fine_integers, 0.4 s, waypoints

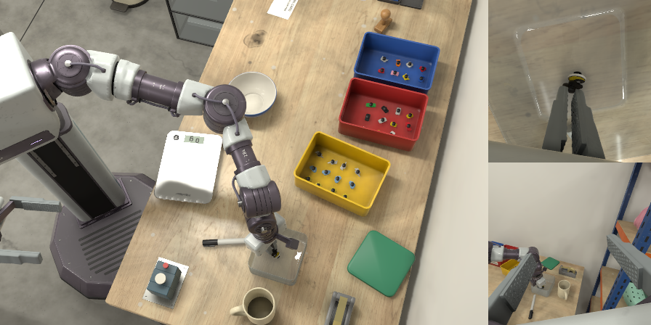R 482 65 1457, 51 86 -8, 82 -45 36, 104. L 546 463 887, 13 4 -99, 34 -94 0, 8. Camera 947 311 2401, -40 12 -91, 44 89 -8
48226,6540,145702,-15465,-13069,-17726,10399,54604,46296,88719,-30681,-5417,-2108,789

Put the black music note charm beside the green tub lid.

48236,6529,145698,-15453,-13064,-17740,10400,54603,46254,91170,-30680,-5421,-2112,39
